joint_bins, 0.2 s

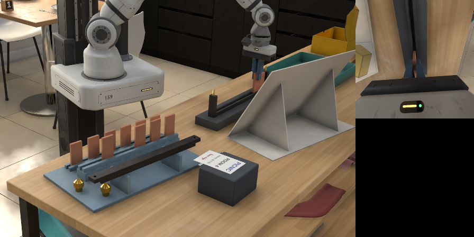R joints -55 35 99 -1 46 -51, 378 455 103, 1 -1 -100, -96 -29 0, 6. Torso joints 481. Base. Camera 1706 -864 732, -74 54 -40, 58 82 4

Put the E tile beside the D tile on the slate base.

128 130 128 128 126 128 0 128 128 128 128
